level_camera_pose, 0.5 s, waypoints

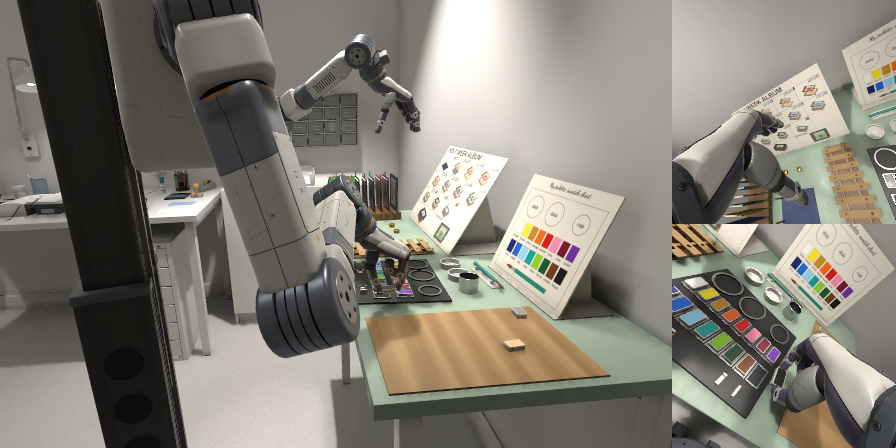R 98 352 749, 0 100 0, 98 0 19, 14, tips 15 27 124, 15 68 125, 6 45 63, -10 43 56, -22 42 51. L 169 50 1106, 0 100 0, -94 0 -34, 96, tips 15 12 123, 21 -106 124, 4 -106 125, -13 -107 122, -28 -104 102. Base. Camera 398, -1 28 96, 100 3 0
R524588437500600500598500519014t500500500i500500500m500500500r500500500l500500500 L542513527500600500406500466096t500500500i500500500m500500500r500500500l500500500 B500500500

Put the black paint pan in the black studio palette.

R522591444500600499600500500000t501508499i501492498m500499500
